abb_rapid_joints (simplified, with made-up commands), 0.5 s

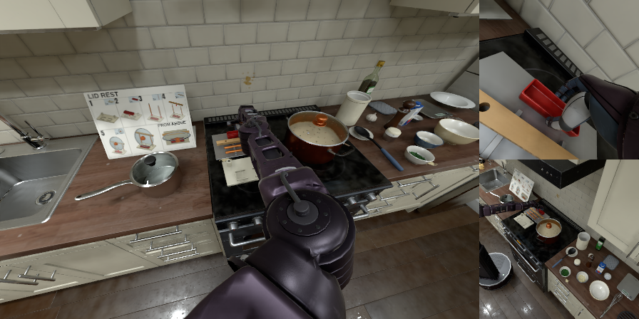R joints 66 48 -82 8 102 -36 -6, 533 -612 26, 0 0 -100, 78 -62 0, 36, tips 13 15 104, 20 64 105, 5 64 105, -9 34 55, -18 33 49. Torso joints 772. Base. Camera 99 -66 577, 41 -53 -74, -79 -61 0
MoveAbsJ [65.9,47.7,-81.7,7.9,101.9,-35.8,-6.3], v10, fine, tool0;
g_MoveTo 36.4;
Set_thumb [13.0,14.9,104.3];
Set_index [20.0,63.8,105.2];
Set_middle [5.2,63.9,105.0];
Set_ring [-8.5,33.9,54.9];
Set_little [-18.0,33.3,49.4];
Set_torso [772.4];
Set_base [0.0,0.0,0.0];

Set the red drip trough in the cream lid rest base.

MoveAbsJ [70.0,57.7,-89.4,28.3,92.0,-36.2,12.1], v200, fine, tool0;
g_MoveTo 20.7;
Set_thumb [13.7,29.6,101.5];
Set_index [19.0,55.4,103.7];
Set_middle [5.2,56.9,103.1];
Set_ring [-8.4,33.8,51.4];
Set_little [-17.7,33.3,46.3];
Set_base [-0.1,-0.1,0.0];
